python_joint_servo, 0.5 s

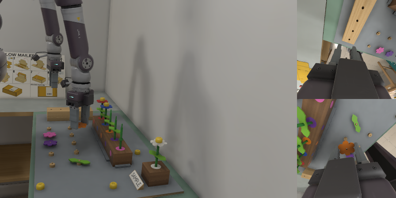R joints -21 37 32 96 -1 14 67, 397 -64 137, 0 -1 -100, -71 -71 0, 48. L joints 35 24 37 105 0 15 -25, 322 374 181, -1 0 -100, 18 -98 0, 33. Torso joints 862. Base. Camera 268 -1025 491, 36 90 -25, 93 -35 10
right.servo_j([-0.358, 0.653, 0.558, 1.683, -0.024, 0.246, 1.169])
right.gripper.move(0.048)
left.servo_j([0.616, 0.410, 0.645, 1.830, -0.001, 0.261, -0.436])
left.gripper.move(0.033)
torso.move(0.862)
base.move(0.000, 0.000, 0.000)

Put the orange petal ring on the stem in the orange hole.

right.servo_j([-0.425, 0.854, 0.326, 1.314, -0.002, 0.641, 1.025])
right.gripper.move(0.038)
left.servo_j([0.617, 0.410, 0.645, 1.831, 0.001, 0.261, -0.438])
